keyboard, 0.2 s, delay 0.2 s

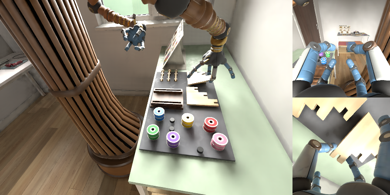R 350 536 747, 0 100 -1, 18 0 98, 46, tips 0 -32 178, 130 0 169, 0 33 178, -130 0 169. L -121 295 822, -18 0 -98, -70 -71 12, 55, tips 0 38 179, 37 0 179, 0 -37 179, -37 0 179. Base. Camera 602, -7 66 75, 99 11 0

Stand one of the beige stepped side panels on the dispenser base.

R> a3 r38 x15 index -5 0 2 ring 6 0 2
